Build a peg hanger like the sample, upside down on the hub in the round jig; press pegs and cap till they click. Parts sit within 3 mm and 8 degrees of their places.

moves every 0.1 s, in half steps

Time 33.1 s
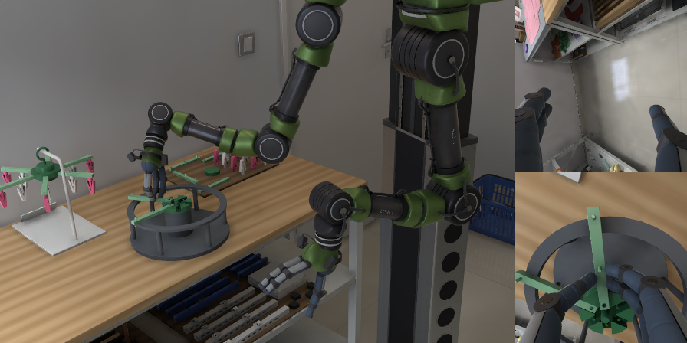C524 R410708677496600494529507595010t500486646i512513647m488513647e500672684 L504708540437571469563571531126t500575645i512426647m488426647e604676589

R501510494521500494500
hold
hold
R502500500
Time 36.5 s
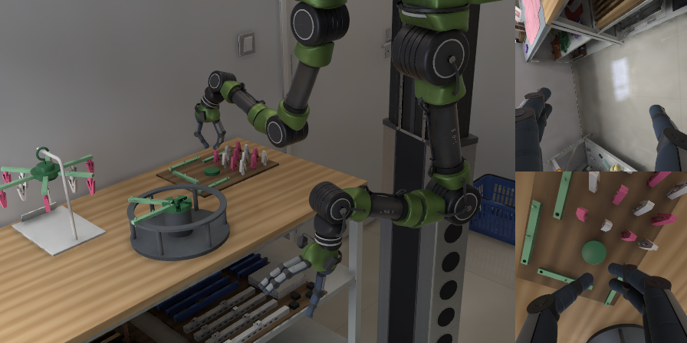C524 R447708780505600494594493466019t500481645i512518647m488517647e511670709 L504707540436571469563571531126t500575645i512426647m488426647e604676589

R556524648503568492500
R553528642503564492500
R545534617503554494500
R534536588504540496500
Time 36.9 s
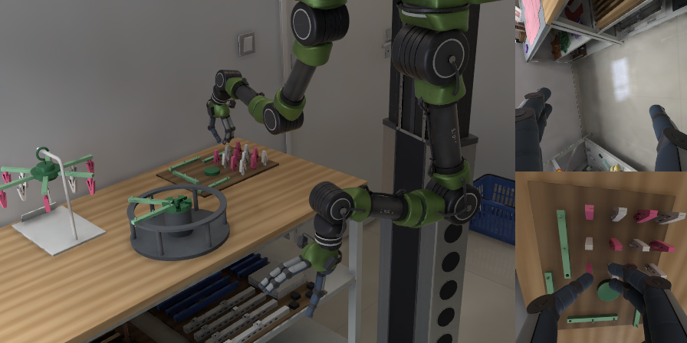C524 R455713802507599492576489436019t500481645i512518647m488517647e509664721 L504707540436571469563571531126t500575645i512426647m488426647e604676589

R521528552504524498500
hold
R505504509502504498500
R502500500
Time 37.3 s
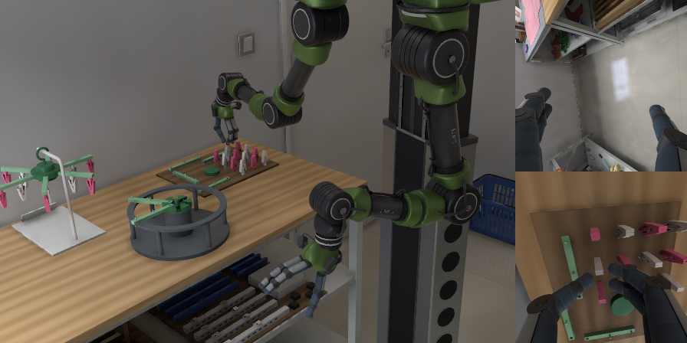C524 R458716809507599492569490428019t500481645i512518647m488517647e508662725 L504707540436571469563571531126t500575645i512426647m488426647e603676589

hold
hold
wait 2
R500498498
hold
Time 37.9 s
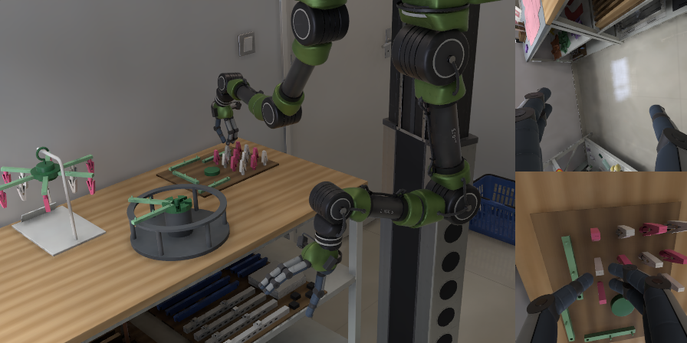C524 R458717809508599493569490428019t500481645i512518647m488517647e508661725 L504707540436571469563571531126t500575645i512426647m488426647e603676589

hold
R500520498
R498542498500500502500
R498562496
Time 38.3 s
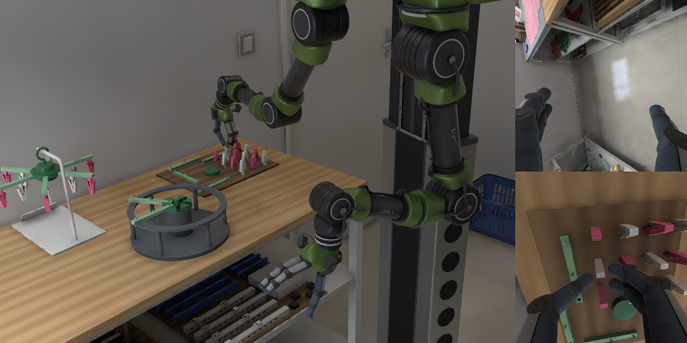C524 R457720809507599493569490428019t500481645i512518647m488517647e508661725 L504707540436571469563571531126t500575645i512426647m488426647e603676589

R500568496
R502558498
R502544498
R502526500
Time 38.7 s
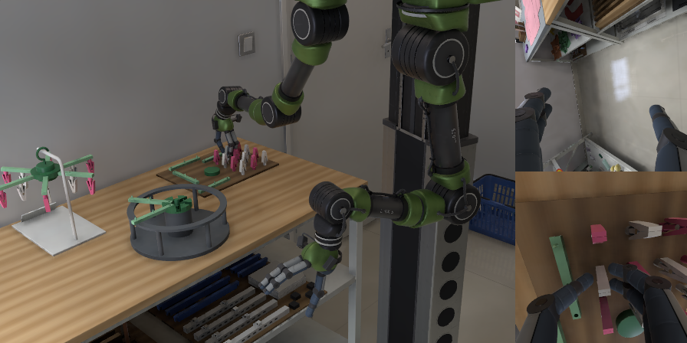C524 R457729809507599492569490428019t500481645i512518647m488517647e508661725 L504707540437571469563571531126t500575645i512426647m488426647e603676589

R502512498
hold
hold
hold
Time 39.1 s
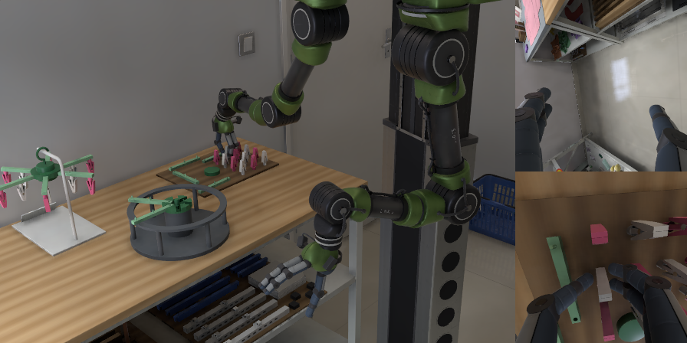C524 R457731808507599493569490428019t500481645i512518647m488517647e508661725 L504707540437571469563571531126t500575645i512426647m488426647e603676589

hold
R504498500t500504501i500494500m500495500
hold
Rt500505500i500494500m500495500
Rt500506500i500495500m500495500
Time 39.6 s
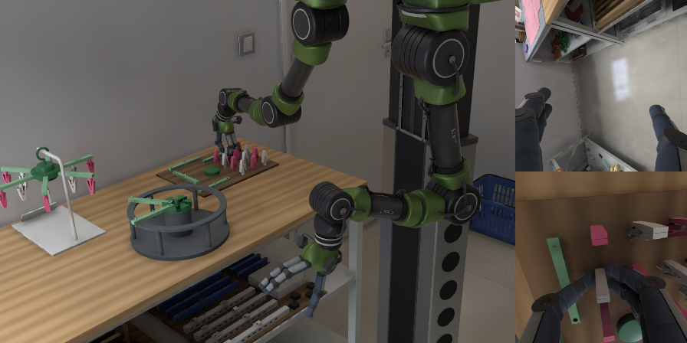C524 R457731809507599493569490428010t500485646i512513647m488513647e508661726 L504707540437571469563571531126t500575645i512426647m488426647e603676589

Rt500506498i500495498m500496499
R502498498t500511495i500491496m500492496
Rt500512494i500490495m500490495
R502494498t500510495i500492496m500491496
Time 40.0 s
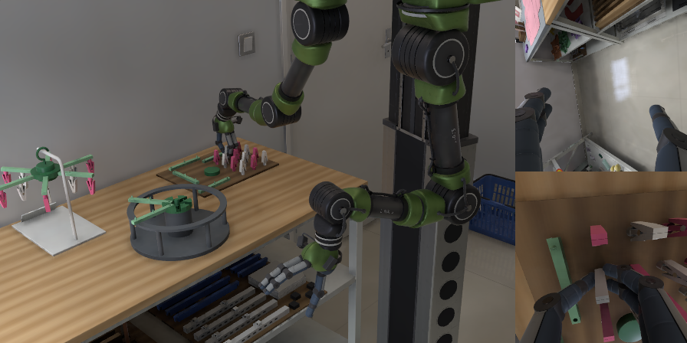C524 R457731809507599493569490428006t500488645i512511647m488511646e508661726 L504707540437571469563571531126t500575645i512426647m488426647e603676589

R502476498
R502452498t500511495i500490496m500490496
R501424494500498500500t500513494m500489495
R496406483500494500500t500514494i500488495m500488495
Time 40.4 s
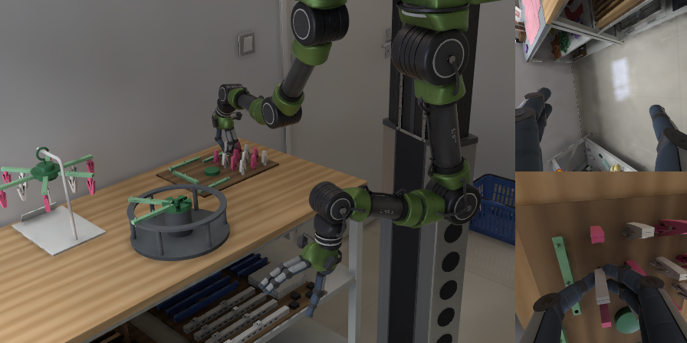C524 R457725809507600493569490428006t500488645i512511646m488511646e508662725 L504707540437571469563571531126t500575645i512426647m488426647e603676589

R485402452500480500500
R470410419500464502500
R457428383500448504500
R447446360500436504500
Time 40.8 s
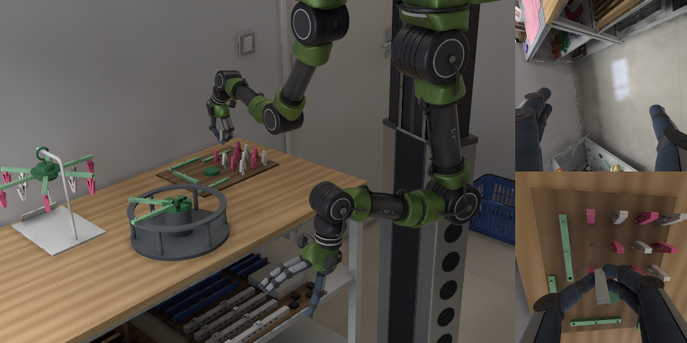C524 R453711799507600494579491439005t500488645i512510646m488511646e509665719 L504707540437571468563571531126t500575645i512426647m488426647e604676589

R443460346500430504500
R441468340500426504500
R439474339500426504500
R439476337500424504500
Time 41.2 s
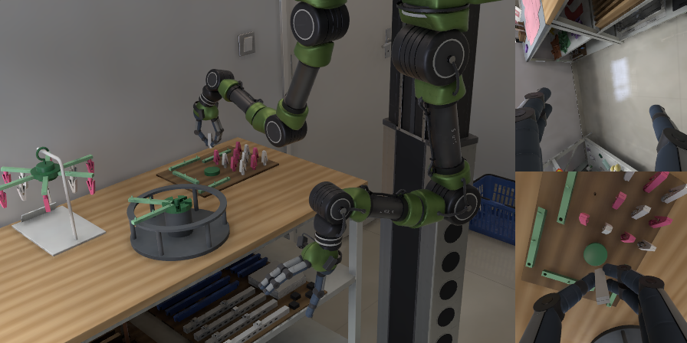C524 R444705775507600498596493473005t500488645i512510646m488511646e510671707 L504708540437571469564571531126t500575645i512426647m488426647e604676589

R439478337500424504500
R439478337500424502500
R439478337500426502500
R439480337500426500500
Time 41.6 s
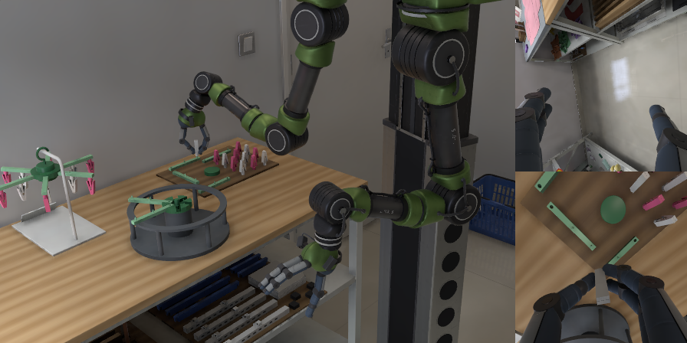C524 R435702753506600501599494508005t500488645i512510646m488511646e511673698 L504707540437571469564571531126t500575645i512426647m488426647e604676589

R439480337500426500500
R439482337500424500500
R439482337500424500500
R437484337500424500500
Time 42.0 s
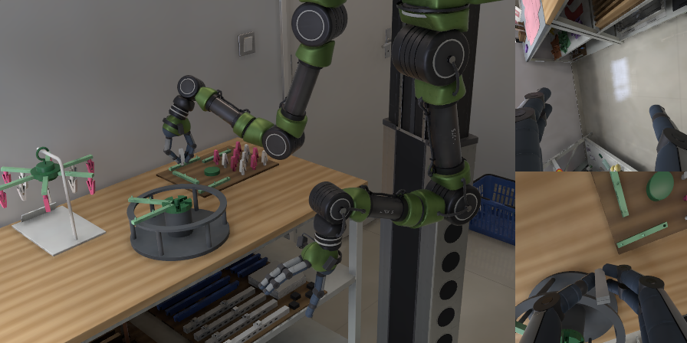C524 R424699725505600505586493551005t500488645i512510646m488511646e507673693 L504708540437571469564571531126t500575645i512426647m488426647e604676589

R437484337500424498500
R437486337500426498500
R439490337502426496500
R441494342502428496500
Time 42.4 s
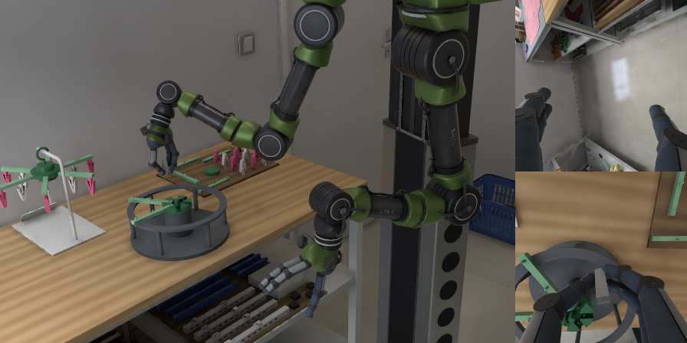C524 R414697700504600508558491581005t500488645i512510646m488511646e500671688 L504708540437571469564571531126t500575645i512426647m488426647e604676589

R449506358502436496500
R459518384500446496500
R473520423500464498500
R486518458
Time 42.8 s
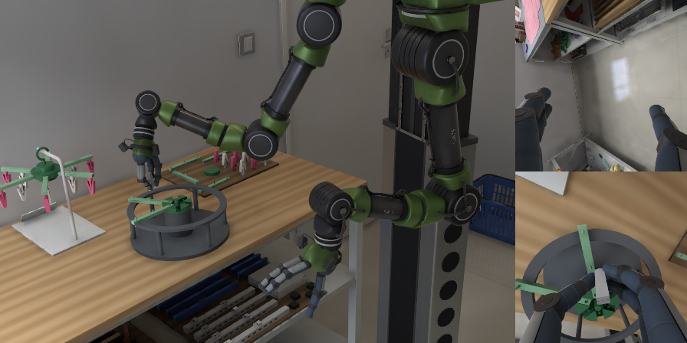C524 R407699680504599511530489595005t500488645i512510646m488511646e492668682 L504708540437571469564571531126t500575645i512426647m488426647e604676589

R496510483
hold
hold
hold
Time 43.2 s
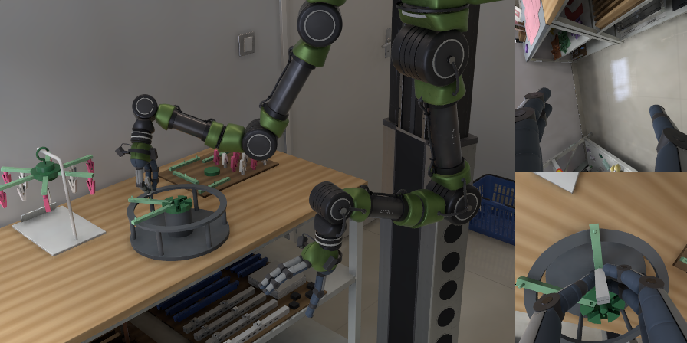C524 R406701678503599511527489596005t500488645i512510646m488511646e491668682 L504707540437571469563571531126t500575645i512426647m488426647e604676589

hold
hold
R504500500
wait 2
R504498500t500513494m500487494
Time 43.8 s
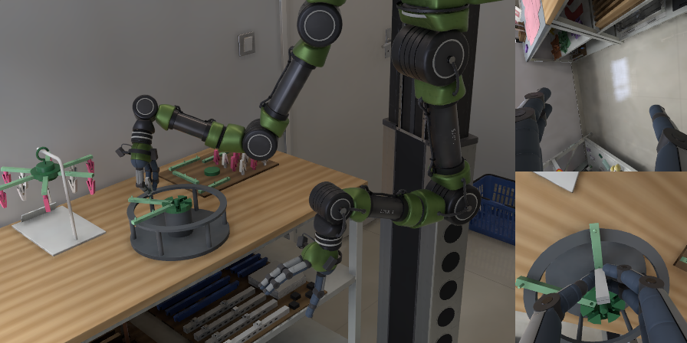C524 R406701678503599510527489596005t500488645i512510646m488511646e491668682 L504708540437571469563571531126t500575645i512426647m488426647e604676589

hold
hold
R504502500494506501500
R504508502492510501500
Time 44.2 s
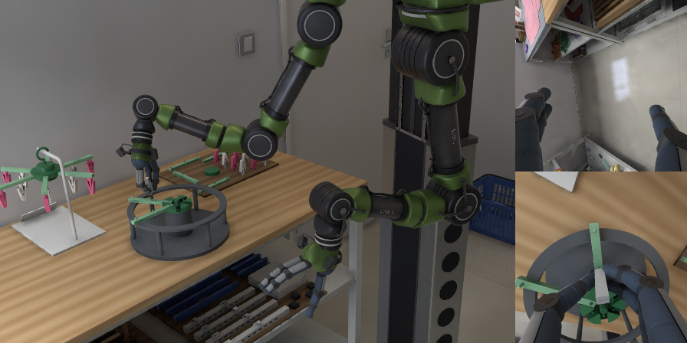C524 R406701678503599510527489596005t500488645i512510646m488511646e492668682 L504708540437571469563571531126t500575645i512426647m488426647e604676589

R504510502492510501500
R502508502
R502508500
R502510500
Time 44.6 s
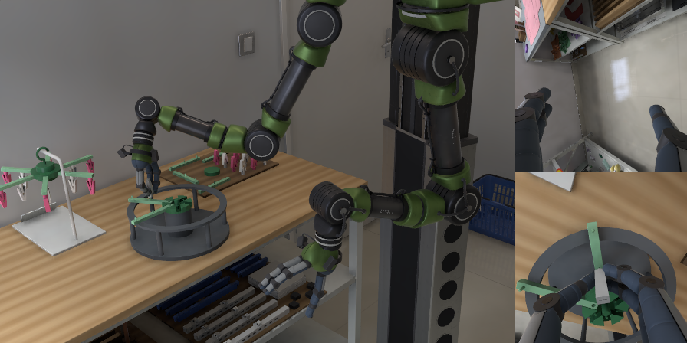C524 R406703678503600506532493595005t500488645i512510646m488511646e493669682 L504707540437571469563571531126t500575645i512426647m488426647e604676589

hold
hold
hold
R502506500
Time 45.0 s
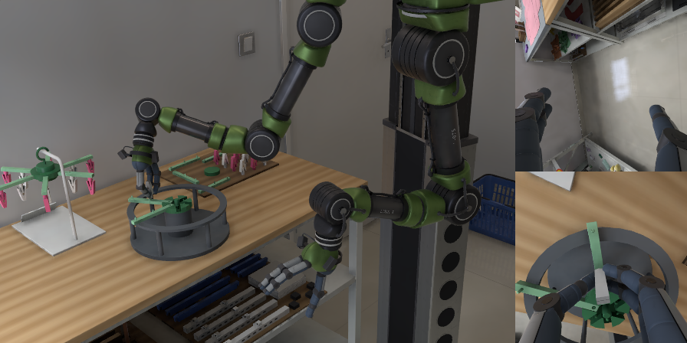C524 R406704678503600506532493595005t500488644i512510646m488511646e493669682 L504708540436571469563571531126t500575645i512426647m488426647e604676589

R502512498
R502516498
R502520500
R504522500t500515494i500487495m500486494
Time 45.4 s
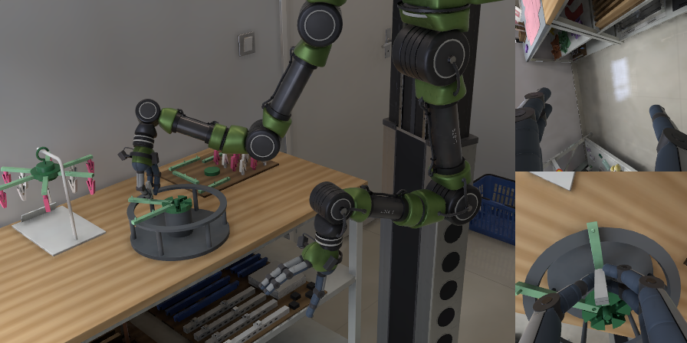C524 R406705678503600506532493595005t500488644i512510646m488511646e493669682 L504707540436571469563571531126t500575645i512426647m488426647e604676589

R502520500
R502514500t500515493i500486494m500485494
R502500500
R504494500
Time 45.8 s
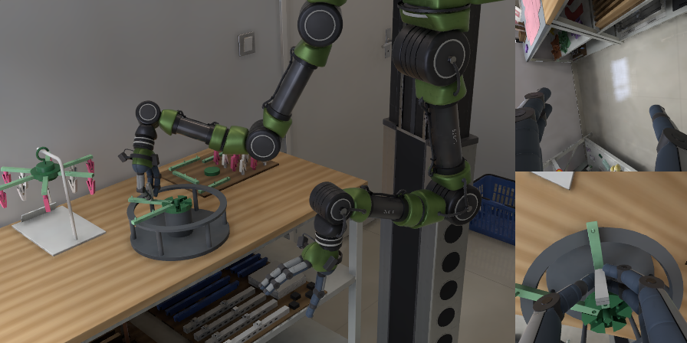C524 R406706678503600506532493595005t500488644i512510646m488511646e494669682 L504708540436571469563571531126t500575645i512426647m488426647e604676589

R504492500
R502492500
hold
hold
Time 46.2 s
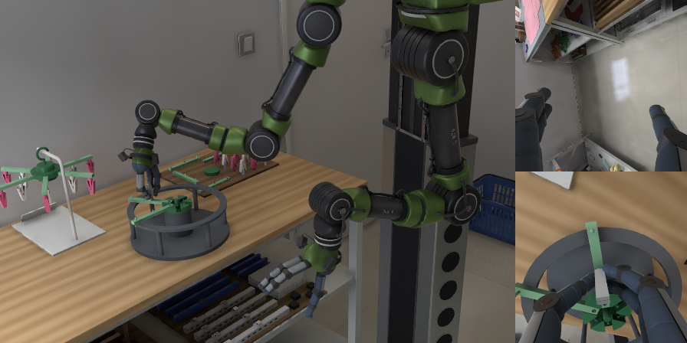C524 R406705678503600506532493595005t500488644i512510646m488511646e494669682 L503708540437571469564571531126t500575645i512426647m488426647e604676589

R504494500t500513495i500489496m500487495
Rt500510497i500491497m500490496
hold
Rt500510496
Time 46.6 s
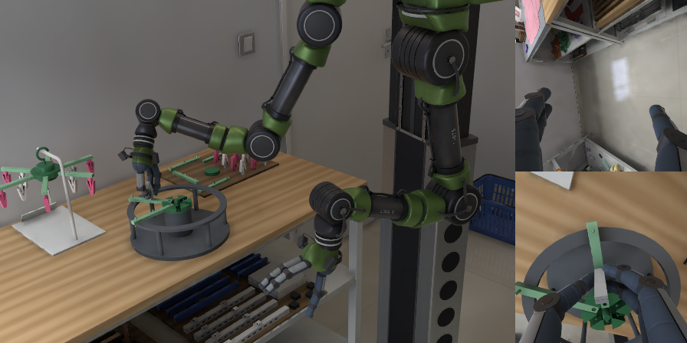C524 R406705678503600506532493595006t500488645i512510646m488511646e494669682 L504707540437571469563571531126t500575645i512426647m488426647e604676589

Ri500492497m500491496
R502498500t500508496i500493497m500492496
R502500500t500504499i500497499m500496499
R502502500t500499500i500501500m500501500
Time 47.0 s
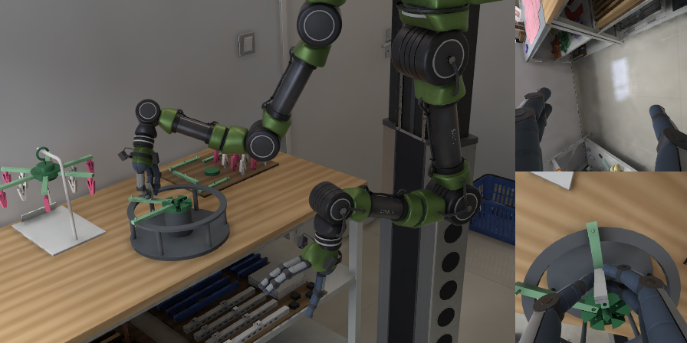C524 R406705678503600506532493595006t500487645i512510646m488511646e494669682 L504707540437571469563571531126t500575645i512426647m488426647e604676589

R502504500t500498500i500502500m500502500
R502502500t500497500i500503500m500503500
R502484500t500497500i500504500m500504500
R502462500t500496500i500506500m500505500
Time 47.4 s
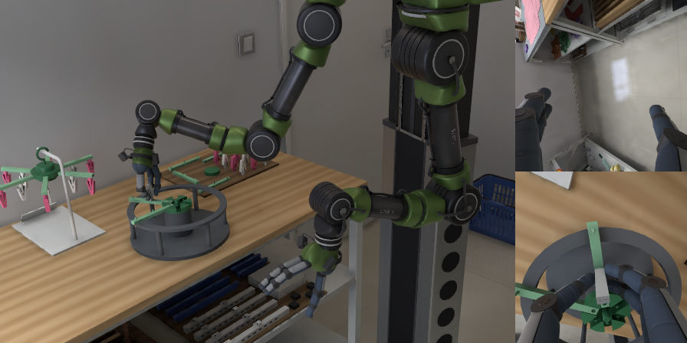C524 R406705678503600506532493595013t500484645i512514647m488514646e494669682 L504708540437571469563571531126t500575645i512426647m488426647e604676589

R502432500
R502410500t500498500
R508408523500510500500
R519424556500524502500t500499500
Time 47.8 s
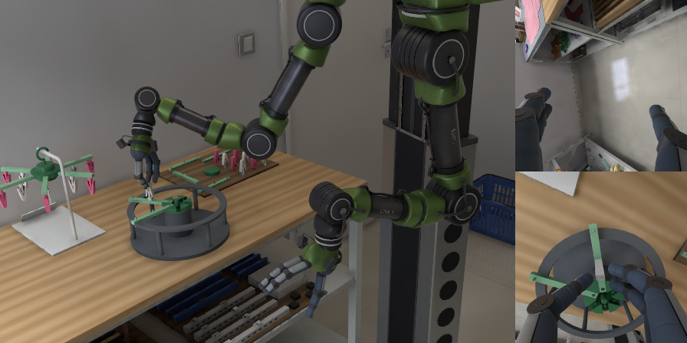C524 R406693679503600506533493594020t500481645i512518647m488518646e491668683 L504708540437571469563571531126t500575645i512426647m488426647e604676589

R531452595500540502500
R540478626500554504500m500501500
R544498645500562504500
R545512653500566504500
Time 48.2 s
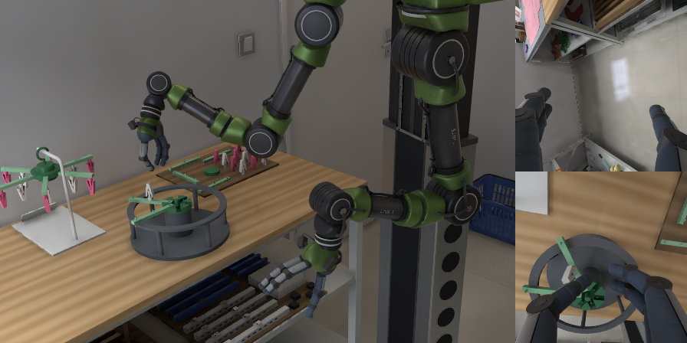C524 R410688693502600505551494586021t500480645i512518647m488518646e495669688 L504708540436571469563571531126t500575645i512426647m488426647e604676589

R545520655500568504500
R547524655502568504500
R547526655502568504500
R547528653502566504500
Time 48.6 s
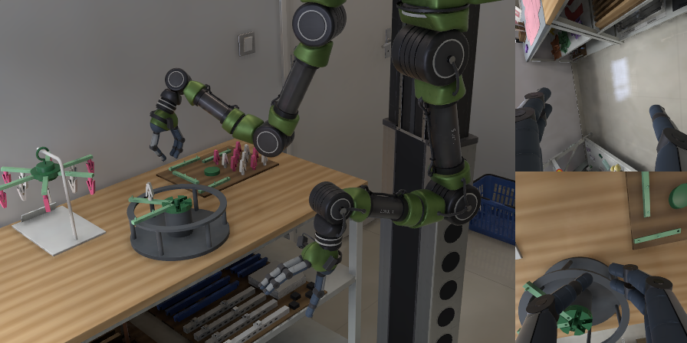C524 R418692720502600504582496558021t500480645i512518647m488519646e502671694 L504707540436571469563571531126t500575645i512426647m488426647e604676589

R547530655502566504500
R547530655502566504500
R547532655500568504500
R547532653500568502500
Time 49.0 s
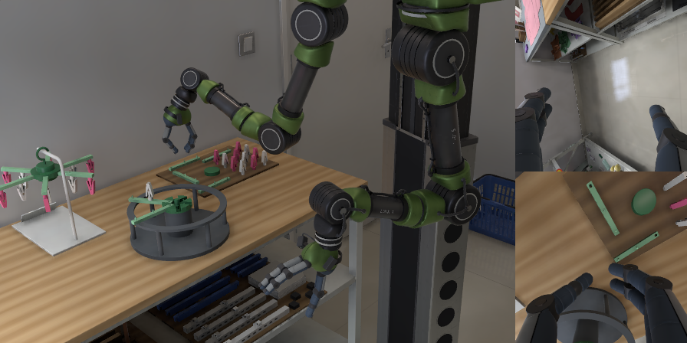C524 R425697745501600502597498525021t500480645i512518647m488519646e506671700 L504707540436571469563571531126t500575645i512426647m488426647e604676589

R547532653500568502500
R547532653502566502500
R547532653502566502500
R545534653502566502500
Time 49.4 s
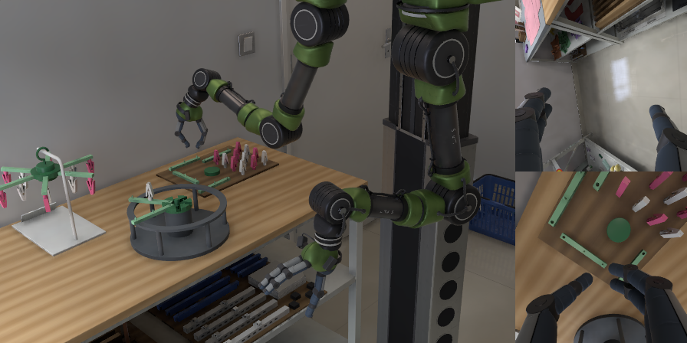C524 R432702769501600501599499488021t500480645i512518647m488519646e507670707 L504707540436571469564571531126t500575645i512426647m488426647e603676589

R545534655502566502500
R545538653502566502500
R546540651502566502500
R544540647502564502500
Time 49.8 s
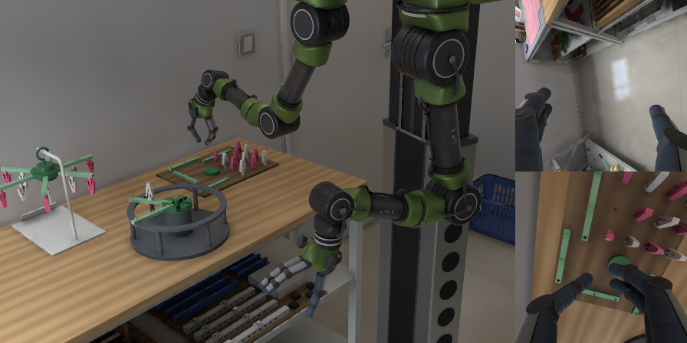C524 R438708793501600500589500454021t500480645i512518647m488519646e505665717 L504707540436571469563571531126t500575645i512426647m488426647e604676589

R538542628500556502500
R530544603502544502500
R520534566502530500500
R513520535
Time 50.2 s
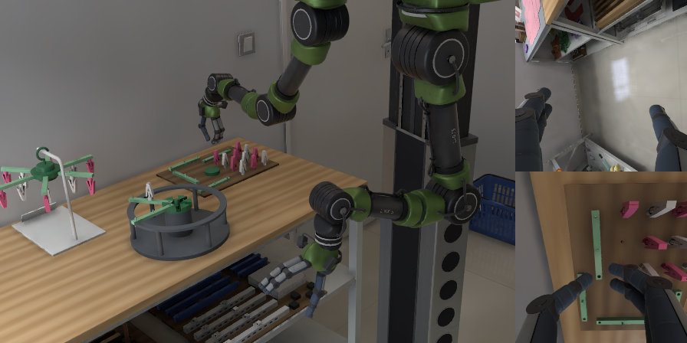C524 R444716811500600499573500432021t500480645i512518647m488519646e504659727 L504707541436571469563571531126t500575645i512426647m488426647e603676589

hold
R502502502
hold
hold
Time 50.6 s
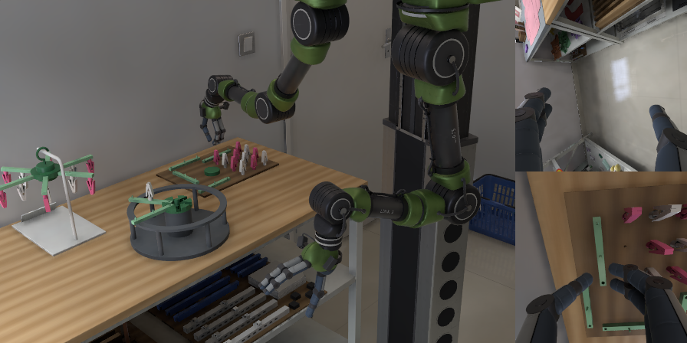C524 R444717813500600500571500430021t500480645i512518647m488519646e503658728 L504708540437571469563571531126t500575645i512426647m488426647e603676589

R500516500
R500532498
R500550498
R500560498
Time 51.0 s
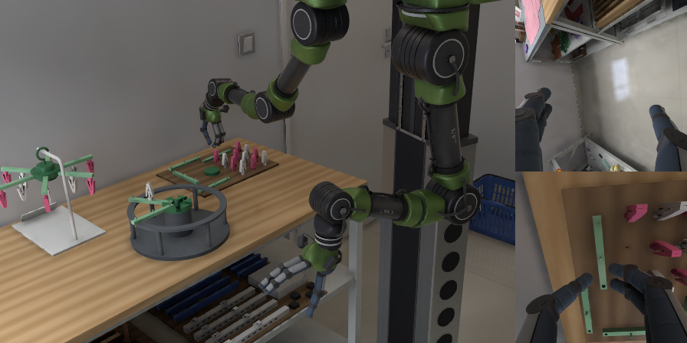C524 R444720813500600500571500430021t500480645i512518647m488519646e503658728 L504707540437571469563571531126t500575645i512426647m488426647e603676589

R500560498
R500556498500500502500
R502544498
R502534498
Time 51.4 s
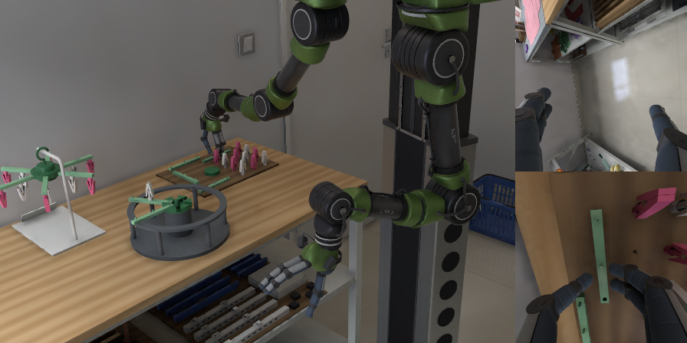C524 R444730813500600500571500430021t500480645i512518647m488519646e502656729 L504707540436571469563571531126t500575645i512426647m488426647e603676589

hold
R502508498
hold
hold
Rt500504500i500496500m500497500
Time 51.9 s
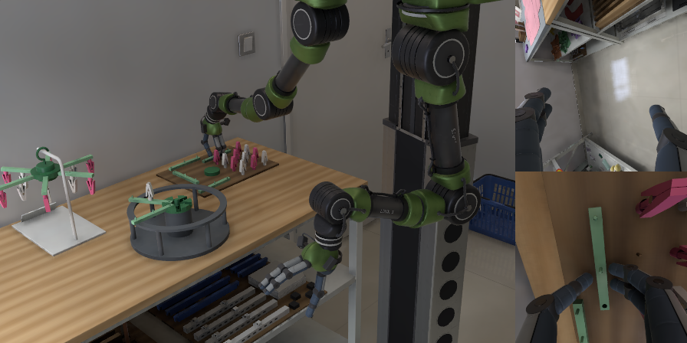C524 R444733813500600500571500430021t500480645i512518646m488519646e502656730 L504707540436571469563571531126t500575645i512426647m488426647e604676589

Ri500495500m500496500
Rt500505500
Rt500505500i500494500m500496500
Rt500505500m500496500
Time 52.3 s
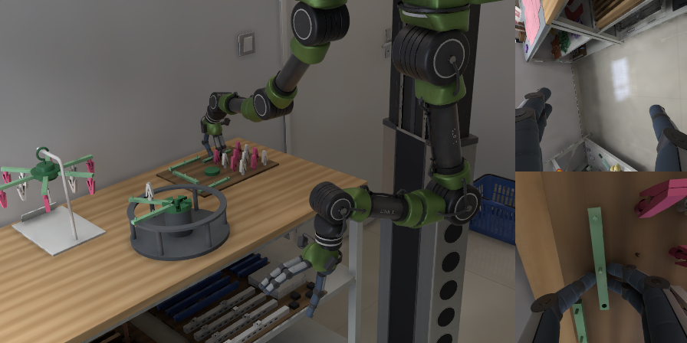C524 R444732813500600500571500430014t500485645i512517647m488515646e502656730 L504708540436571469563571531126t500575645i512426647m488426647e604676589

Rt500501500i500493499m500499500
Rt500499500m500501500
Ri500492499
Rt500503499i500496499m500498500
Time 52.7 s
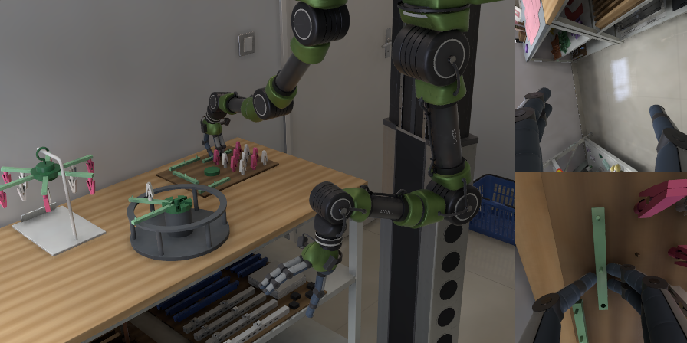C524 R444732813500600500571500430013t500485646i512516648m488515647e502656730 L504707540436571469563571531126t500575645i512426647m488426647e604676589

Rt500507498i500495498m500495499
R500500500t500508497i500494497m500494498
R500482500
R502460500
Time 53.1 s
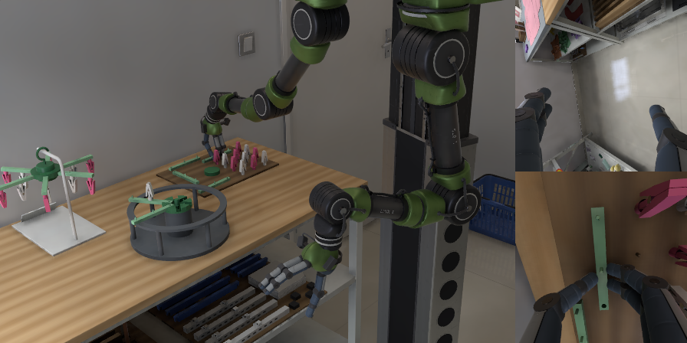C524 R444732813500600500571500430010t500487645i512515647m488514647e502656730 L504707540437571469563571531126t500575645i512426647m488426647e604676589

R502430498
R503410492500498500500
R499402470500494502500
R492406441498486502500
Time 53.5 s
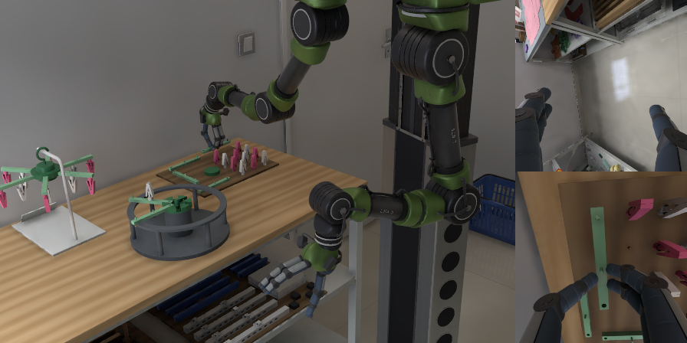C524 R444720812499600500572501431010t500487645i512515647m488514647e503659727 L504707540437571469563571531126t500575645i512426647m488426647e603676589

R485424402498478504500
R480442373497470506500
R478458353499466506500
R477464345499462508500
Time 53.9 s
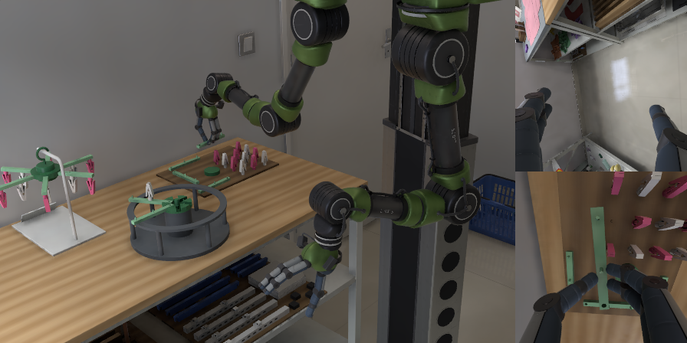C524 R440710795497600500581503441010t500487645i512515647m488514647e507666716 L504707540437571468563571531126t500575645i512426647m488426647e603676589

R477468341499462508500
R475472341499462508500
R475474341497462508500
R475476341499462508500
